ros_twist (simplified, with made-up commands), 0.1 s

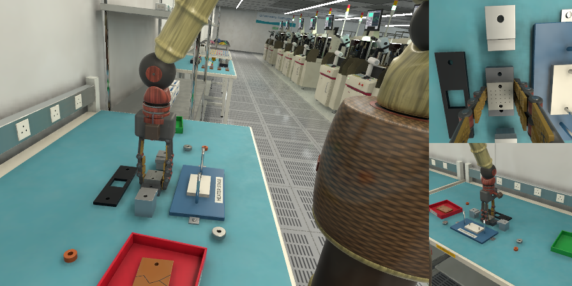R 591 223 875, 0 0 -100, -93 -37 0, 48. Camera 228 767 1257, 33 -86 -38, -91 -39 11

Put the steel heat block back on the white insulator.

twist: {linear: {x: 0.002, y: 0.001, z: 0.025}, angular: {x: 0.00, y: 0.00, z: 0.00}}
gripper: {position: 0.039}
